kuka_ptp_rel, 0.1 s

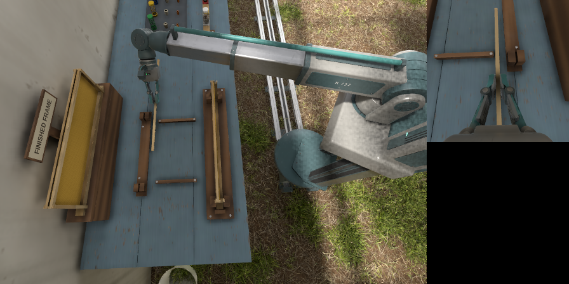R joints -13 89 212 209 40 -98 76, 842 325 52, -30 59 -76, 88 47 2, 8. Torso joints 615. Base. Camera 408 602 792, 16 -28 -95, -90 -45 -2

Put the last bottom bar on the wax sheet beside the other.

PTP_REL {A1 -0.95, A2 1.81, A3 -7.0, A4 -7.0, A5 -4.00, A6 1.96, A7 -1.86}
GRIP(0.1)
